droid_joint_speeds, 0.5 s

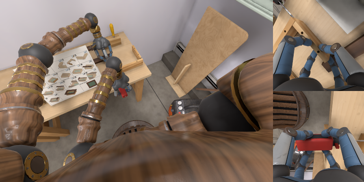R joints -97 69 103 124 -66 -91 5, 452 4 41, 0 -1 -100, 82 -57 0, 49, tips 0 -37 178, 33 -7 176, -7 31 175, -38 2 176. L joints 15 78 -93 54 100 -94 -40, 746 64 64, -37 -8 -92, -19 98 -1, 12, tips 0 15 180, 41 0 175, 0 -16 181, -57 0 179. Torso joints 320. Base. Camera 90 -14 742, 41 -11 -91, -26 -97 0

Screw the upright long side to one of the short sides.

[0.01, 0.00, -0.01, -0.01, 0.00, 0.00, 0.00, 0.83, 0.000, 0.000, 0.000, 0.000, 0.000, 0.000, 0.000, 0.000, 0.000, 0.000, 0.000, 0.000, 0.00, 0.00, 0.00, 0.00, 0.00, 0.00, 0.00, 1.00, 0.000, 0.020, 0.015, 0.009, -0.001, 0.002, 0.001, -0.022, 0.010, -0.014, -0.004, 0.004, 0.000, 0.000, 0.000, 0.000]
